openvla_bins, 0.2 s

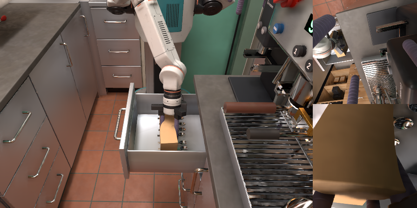R 59 120 904, -1 94 34, 51 -29 81, 54. L 283 -320 725, 0 75 67, 100 1 -1, 116. Camera 749, 0 -75 -67

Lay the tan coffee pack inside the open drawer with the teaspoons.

128 130 130 128 128 128 97 128 128 128 128 128 128 255
